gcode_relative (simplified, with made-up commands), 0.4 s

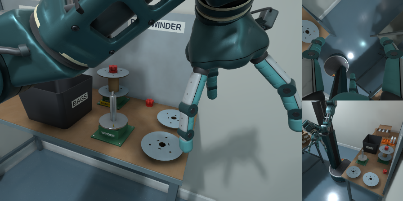R 230 -534 373, 9 -32 -94, -97 -26 0, 148, tips 0 -84 153, 73 42 153, -73 42 153. Base. Camera -31 -471 514, 86 21 -46, 27 -96 8

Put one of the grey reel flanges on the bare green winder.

G91 G1 X7.9 Y1.0 Z-8.0 A-1.7 B0.7 C3.5 S133.4
M100 (thumb) 0.0 12.0 0.0
M100 (index) -10.0 -6.0 0.0
M100 (middle) 10.0 -6.0 0.0
